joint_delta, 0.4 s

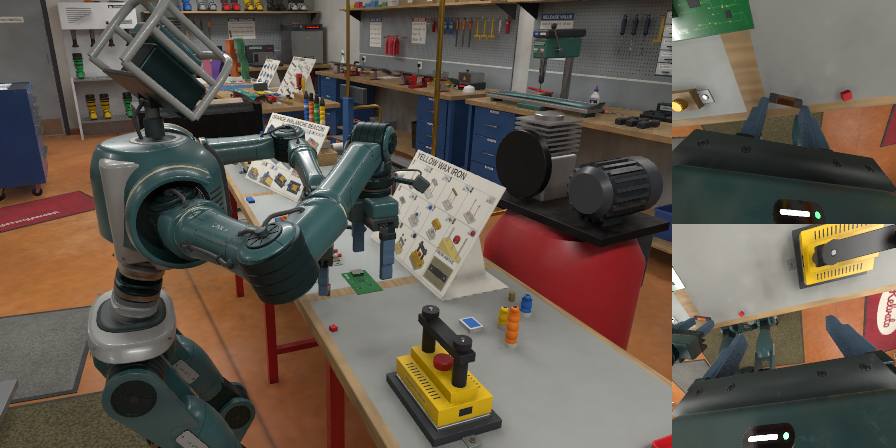R joints 108 75 -84 118 -75 108 -134, 357 -333 232, 0 0 -100, 0 -100 0, 110. L joints 94 0 -101 97 -87 79 74, 350 -83 58, 0 1 -100, -36 -93 -1, 43. Torso joints 394. Base. Camera 8 -1114 622, 32 88 -36, 94 -34 -1

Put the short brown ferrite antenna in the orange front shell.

L524698502633502511264490 B500500500
